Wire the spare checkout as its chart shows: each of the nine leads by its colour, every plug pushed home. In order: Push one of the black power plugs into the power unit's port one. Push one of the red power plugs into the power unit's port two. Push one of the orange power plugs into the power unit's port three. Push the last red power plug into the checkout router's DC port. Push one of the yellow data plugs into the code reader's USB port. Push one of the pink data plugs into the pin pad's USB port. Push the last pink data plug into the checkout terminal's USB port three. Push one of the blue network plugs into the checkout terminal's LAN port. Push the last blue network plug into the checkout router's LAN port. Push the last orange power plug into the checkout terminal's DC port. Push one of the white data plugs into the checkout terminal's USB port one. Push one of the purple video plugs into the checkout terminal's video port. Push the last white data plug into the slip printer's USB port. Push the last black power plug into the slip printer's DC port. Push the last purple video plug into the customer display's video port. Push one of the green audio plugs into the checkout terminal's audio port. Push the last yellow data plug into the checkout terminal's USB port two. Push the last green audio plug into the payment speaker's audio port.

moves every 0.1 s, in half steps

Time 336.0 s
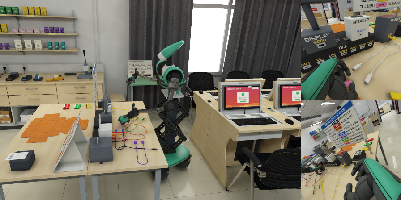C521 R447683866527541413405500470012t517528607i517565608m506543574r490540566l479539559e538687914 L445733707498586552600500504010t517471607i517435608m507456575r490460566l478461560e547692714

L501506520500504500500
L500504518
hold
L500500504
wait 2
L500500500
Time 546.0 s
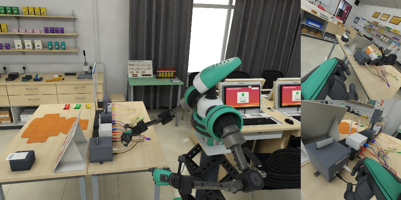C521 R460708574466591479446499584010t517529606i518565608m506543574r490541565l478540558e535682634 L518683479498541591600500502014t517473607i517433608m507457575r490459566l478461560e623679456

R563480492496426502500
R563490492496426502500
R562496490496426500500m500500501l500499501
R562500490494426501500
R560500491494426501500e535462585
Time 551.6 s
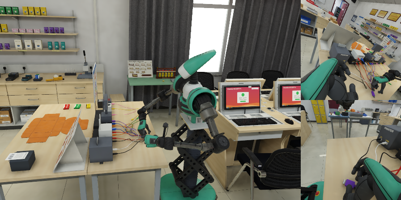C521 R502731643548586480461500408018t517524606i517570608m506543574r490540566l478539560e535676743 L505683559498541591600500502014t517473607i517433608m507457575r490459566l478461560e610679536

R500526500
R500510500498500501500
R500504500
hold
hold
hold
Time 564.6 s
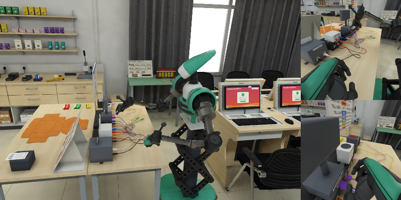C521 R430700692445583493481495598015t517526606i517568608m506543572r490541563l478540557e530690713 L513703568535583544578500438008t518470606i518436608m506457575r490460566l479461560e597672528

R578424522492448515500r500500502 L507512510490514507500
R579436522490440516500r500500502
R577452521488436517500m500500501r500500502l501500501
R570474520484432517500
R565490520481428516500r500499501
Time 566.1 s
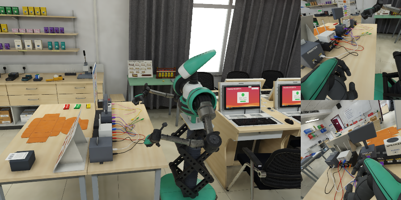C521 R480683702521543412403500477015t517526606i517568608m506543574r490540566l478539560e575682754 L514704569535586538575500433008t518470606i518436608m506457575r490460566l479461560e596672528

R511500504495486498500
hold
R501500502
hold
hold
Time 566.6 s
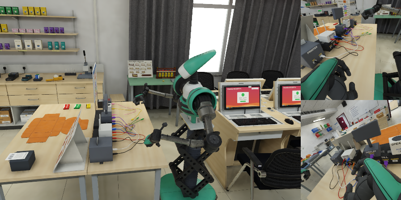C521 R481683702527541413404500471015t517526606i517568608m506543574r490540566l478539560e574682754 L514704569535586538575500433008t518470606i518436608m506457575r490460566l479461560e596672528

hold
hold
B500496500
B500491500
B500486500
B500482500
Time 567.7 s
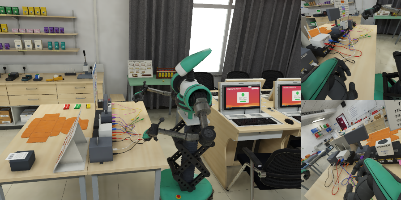C521 R478683723526541413404500471015t517526606i517568608m506543574r490540566l478539560e570682772 L510705590535586538574500433008t518470606i518436608m506457575r490460566l479461560e593672546

B500454500
B501450500
B501447500
B501444500
B501441500
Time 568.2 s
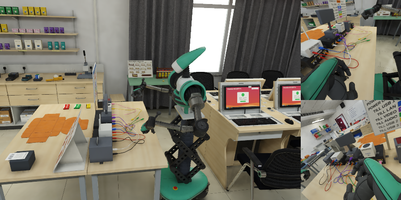C521 R473683750526541413404500471015t517526606i517568608m506543574r490540566l478539560e566682798 L506705616535586538574500433008t518470606i518436608m506457575r490460566l479461560e589672572

B501439499
B501438499
B501436499
B501435500
B501434500
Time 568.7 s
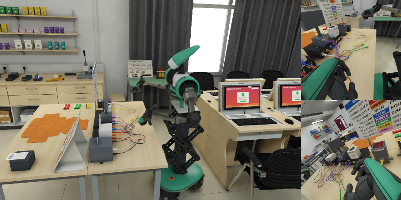C521 R468683779526541413404500471015t517526606i517568608m506543574r490540566l478539560e561682830 L500704646535586538574500433008t518470606i518436608m506457575r490460566l479461560e583672605

B501434500
B501434499
B501435499
B501436500
B501438500
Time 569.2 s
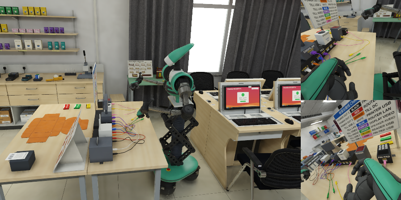C521 R462683816526541413404500471015t517526606i517568608m506543574r490540566l478539560e555682864 L494704683535586538574500433008t518470606i518436608m506457575r490460566l479461560e577672638

B501439500
B501441499
B501444500
B501448500
B501451500
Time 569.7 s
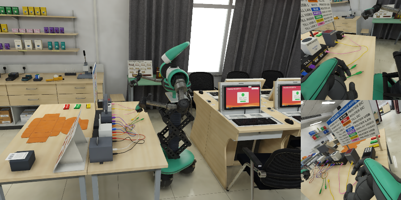C521 R457683845526541413404500471015t517526606i517568608m506543574r490540566l478539560e550682893 L489704712535586538574499433008t518470606i518436608m506457575r490460566l479461560e572672668

B501454499
B501458500
B500462500
B500467500
B500472499
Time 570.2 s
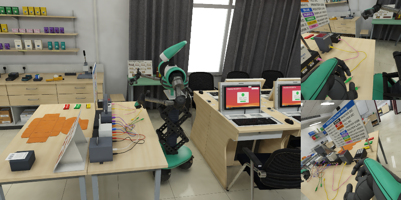C521 R454683865526541412404500472015t517526606i517568608m506543574r490540566l478539560e547682914 L486704732535586538574499433008t518470606i518436608m506457575r490460566l479461560e568672689

B501477500
B500481500
B500486500
B500492500
hold
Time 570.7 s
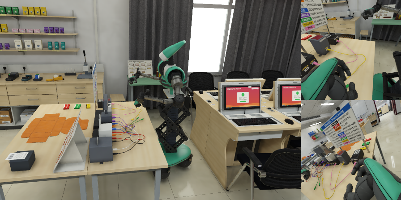C521 R453684873526541412404500472015t517526606i517568608m506543574r490540566l478539560e546682923 L485704740535586538574499433008t518470606i518436608m506457575r490460566l479461560e567672697

hold
hold
hold
hold
hold
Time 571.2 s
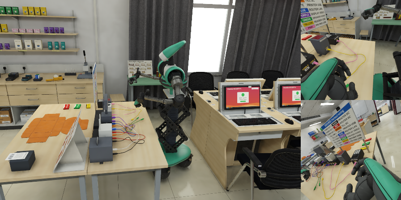C521 R453683872526541413404500472015t517526606i517568608m506543574r490540566l478539560e546682923 L485704739535586538574500433008t518470606i518436608m506457575r490460566l479461560e567672697

hold
hold
L500512496
L503526492
L505548487500498500500
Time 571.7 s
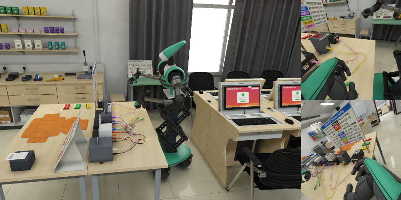C521 R453683872526541413404500472015t517526606i517568608m506543574r490540566l478539560e546682923 L485707738535586538574500433008t518470606i518436608m506457575r490460566l479461560e567673698

L505566482
L505584482
L504590485501498502500
L503582488
L502564495
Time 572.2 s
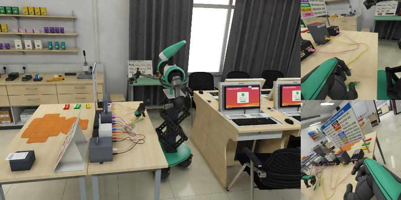C521 R453683872526541413404500472015t517526606i517568608m506543574r490540566l478539560e546682923 L486729734534585539575500434008t518470606i518436608m506457575r490460566l479461560e568679702

L501542497
L500526500
L500512500
hold
hold
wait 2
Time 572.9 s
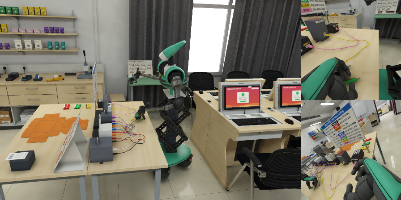C521 R453683872526541413404500472015t517526606i517568608m506543574r490540566l478539560e546682923 L486734734534586539575500434008t518470606i518436608m506457575r490460566l479461560e568681704

L500502500
L501506502500502500500
L501510502500504500500
L499510503
L500512500
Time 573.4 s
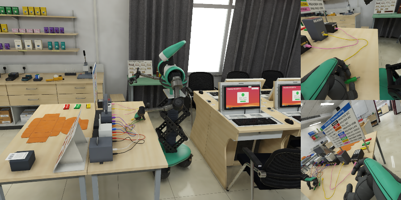C521 R453683872526541413404500472015t517526606i517568608m506543574r490540566l478539560e546682923 L486736734534586538574500433008t518470606i518436608m506457575r490460566l479461560e567681704

L500510500
L500508500
L500506500
L500508500
L500508500
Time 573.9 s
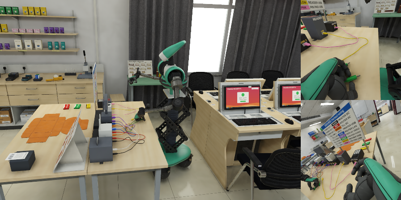C521 R453683872526541413404500472015t517526606i517568608m506543574r490540566l478539560e546682923 L486738734534586538574500433008t518470606i518436608m506457575r490460566l479461560e566682705

L500506500
L500500500
hold
hold
hold
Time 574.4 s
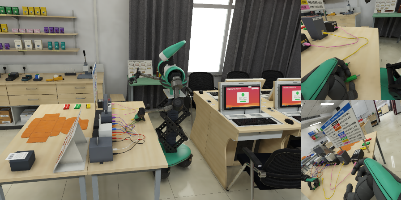C521 R453683872526541413404500472015t517526606i517568608m506543574r490540566l478539560e546682923 L486738734534586538574500433008t518470606i518436608m506457574r490460566l479461560e566682705

hold
hold
Lt500499500i500501500
Lt500495500i500505500
hold
Li501505500
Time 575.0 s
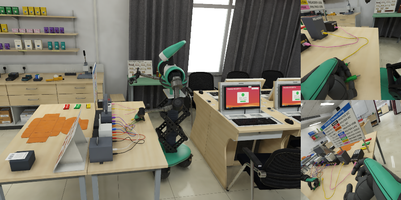C521 R453683872526541413404500472015t517526606i517568608m506543574r490540566l478539560e546682923 L486738734534586538574500433003t518466606i518439608m506457574r490460566l479461560e566682705

Li501505500
Lt500499500i501505500
Lt500498498i500505497m500500499r500500499
Lt501489494i502512493m500500497r500500497l500500498
Lt502482489i503517488l501500497
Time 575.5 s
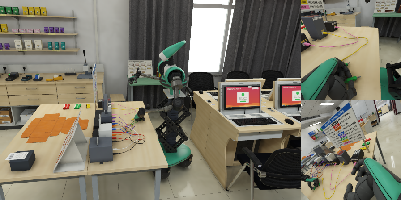C521 R453683872526541413404500472015t517526606i517568608m506543574r490540566l478539560e546682923 L486739734534586538574500433000t517465606i519444607m506457572r490460564l478461558e566682705

Li504517489m500500497r500500497
Lt502486493i503513492m500500497r500500497l501499497
Lt501491496i501509495m500500497r500500497
Lt501492496m500500497r500500497l500500498
Li502508496m500500497r500500497l500500498
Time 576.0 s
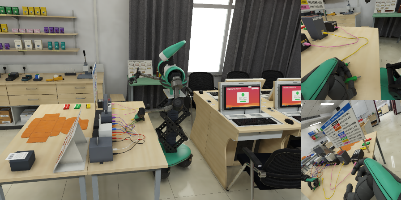C521 R453683872526541413404500472015t517526606i517568608m506543574r490540566l478539560e546682923 L486738734534586538574500433000t517465606i519444608m506457568r491460560l479460555e566682705

Lm500500497l500500498
L501496502
L501490502m500500497r499499498l500499498
L500482500
L497474499500496500500
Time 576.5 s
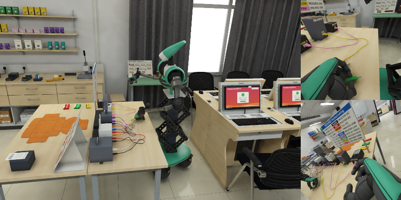C521 R453683872526541413404500472015t517526606i517568608m506543574r490540566l478539560e546682923 L486736734534586538574500433000t518465606i520444608m506457564r490459557l478459552e567682705

L492470497500488500500m500499499r500498499l500499499
L487470495500478500500
L479472494500466500500
L471478492500454500500
L467484492500446500500
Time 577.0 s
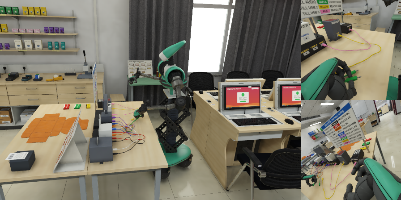C521 R453683872526541413404500472015t517526606i517568608m506543574r490540566l478539560e546682923 L480729733522586546590500457000t518465606i520444608m506456563r490458556l478458551e572680703

L466488490500442500500i500509495m500499500r500499499
L464488491500440500500t502489495i501511494
L464486491500440500500t502487493i502512492
L464486491498440501500t502486492i503514491
L464488491498440501500t502484490i503516489
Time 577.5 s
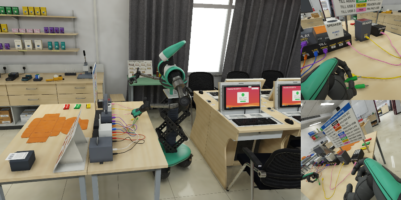C521 R453683872526541413404500472015t517526606i517568608m506543574r490540566l478539560e546682923 L470726731495586551600500509000t518465606i519444608m506455563r490457556l478458551e580680705

L463488491500440500500t503482489i503517488e509530533
L463490493500440500500e501546548
L463492491497440499500e492558562
L463494491497440499500t502482489
L463496491498440501500
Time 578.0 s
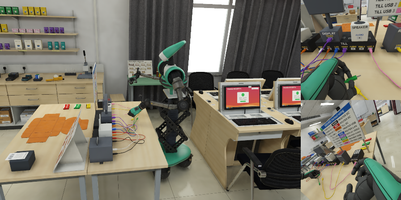C521 R453683872526541413404500472015t517526606i517568608m506543574r490540566l478539560e546682923 L459723728470586542581500558000t518464606i519444608m506455563r490457556l478458551e580691718

L463502493500440500500
L463504493499440498500
L462504494497438499500
L462504494497438499500
L462504496499440498500e431520555
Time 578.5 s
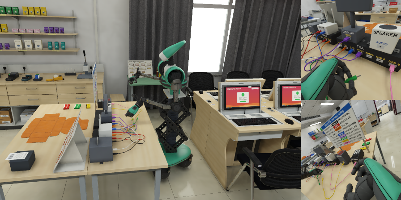C521 R453683872526541413404500472015t517526606i517568608m506543574r490540566l478539560e546682923 L450724725453585523544500590000t518464606i519444608m506455563r490457556l478458551e567704740

L462504496499440498500e426506527
L462506494499440498500e419496503
L459508493499444498500e416488492
L458510491499452498500e416484487
L455512490497462499500e423482497
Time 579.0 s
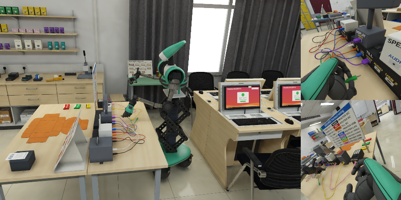C521 R453683872526541413404500472015t517526606i517568608m506543574r490540566l478539560e546682923 L439727722449586496493500600000t518464606i519444608m506455563r490457556l478458551e547703742

L454518491500474500500t501485492i503515490e431480500
L454520493500486500500t501489494i503511493m500500499e445478491
L461520492t501488494i503512492e457482490
L471516492t501486492i503514491
L480510496t502484491i504516489
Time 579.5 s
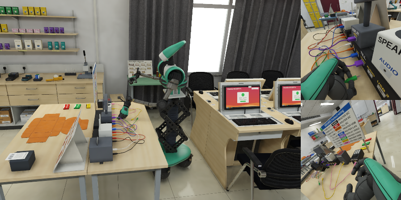C521 R453683872526541413404500472015t517526606i517568608m506543574r490540566l478539560e546682923 L429731721449586491484500599000t518464606i519444608m506455562r490457556l478458551e534698741

L490506498
L496500500t501488494i503513492
Lt501493496i502508495l500500499
hold
hold
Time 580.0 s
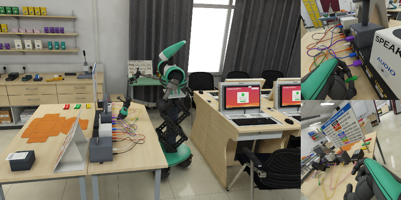C521 R453683872526541413404500472015t517526606i517568608m506543574r490540566l478539560e546682923 L428732721449586492484500599001t518465606i519444608m506455562r490457555l478458550e533698742

Lt500492496l500500501
hold
hold
hold
L490502498500494496500
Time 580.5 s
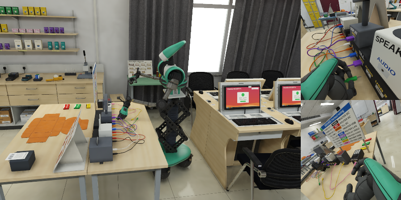C521 R453683872526541413404500472015t517526606i517568608m506543574r490540566l478539560e546682923 L428732720450586492484500599000t517465606i520444608m506455562r490457555l478458551e533698742

L480504496501488493500e459480502
L474502497503486492500t501491496i501509494m500500501l501500500e449472500
L478500495503488492500e453472500
L486498498502492495500t502492496i501509495
Li501508495
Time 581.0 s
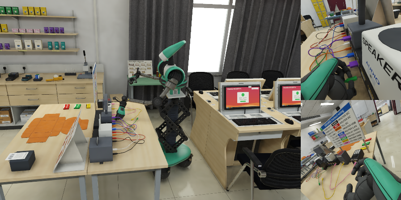C521 R453683872526541413404500472015t517526606i517568608m506543574r490540566l478539560e546682923 L423733720456589488474500597000t517465606i519444608m506455563r490457555l478458551e523692743

hold
hold
hold
hold
hold
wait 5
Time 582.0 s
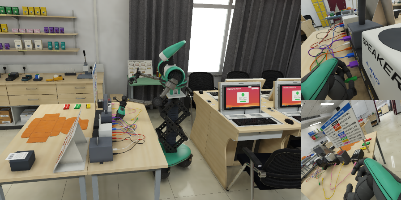C521 R453683872526541413404500472015t517526606i517568608m506543574r490540566l478539560e546682923 L423733720456589488474500597000t518465606i519444608m506455563r490457555l478458551e523692743

hold
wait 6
L498498501
Le495494489
L494498501
L491498495e488488490
